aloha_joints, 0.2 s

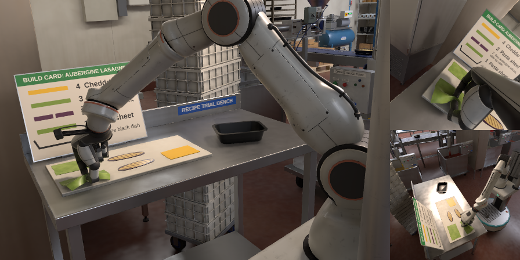R joints -21 35 90 -51 30 54, 760 215 912, 4 -1 -100, 99 -12 4, 0, tips 25 52 154, 27 75 156, 9 63 89, -14 60 80, -31 59 72. Torso joints 511. Camera -247 625 1387, 74 -60 -31, -64 -76 -5
[-0.365, 0.606, 1.568, -0.883, 0.529, 0.946, 0.00, 0.025, 0.052, 0.154, 0.027, 0.075, 0.156, 0.009, 0.063, 0.089, -0.014, 0.060, 0.080, -0.031, 0.059, 0.072, 0.511]

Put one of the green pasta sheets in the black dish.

[-0.365, 0.589, 1.560, -0.855, 0.552, 0.903, 0.00, 0.025, 0.056, 0.153, 0.028, 0.071, 0.154, 0.009, 0.064, 0.089, -0.014, 0.061, 0.079, -0.031, 0.059, 0.072, 0.511]
